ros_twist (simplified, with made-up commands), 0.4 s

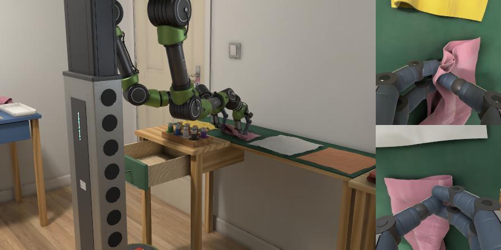R 647 -82 820, 32 0 -95, -95 3 -32, 0, tips 0 -4 140, 12 1 143, -12 -2 144. L 664 95 815, 33 0 -94, 94 2 33, 0, tips 0 8 141, 12 -6 143, -12 0 146. Base. Camera -813 -1392 1337, 62 75 -24, 77 -64 0

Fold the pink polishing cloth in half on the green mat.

right_twist: {linear: {x: -0.002, y: 0.000, z: 0.015}, angular: {x: 0.00, y: 0.00, z: 0.00}}
right_gripper: {position: 0.052}
right_thumb: {thumb_x: 0.000, thumb_y: -0.060, thumb_z: 0.007}
right_index: {index_x: 0.000, index_y: 0.058, index_z: 0.007}
right_middle: {middle_x: 0.000, middle_y: 0.064, middle_z: 0.006}
left_twist: {linear: {x: -0.024, y: 0.002, z: -0.003}, angular: {x: -0.01, y: 0.00, z: 0.00}}
left_gripper: {position: 0.028}
left_thumb: {thumb_x: 0.000, thumb_y: 0.095, thumb_z: 0.040}
left_index: {index_x: 0.000, index_y: -0.082, index_z: 0.028}
left_middle: {middle_x: 0.000, middle_y: -0.109, middle_z: 0.036}
cmd_vel: {linear: {x: 0.000, y: 0.000}, angular: {z: 0.000}}
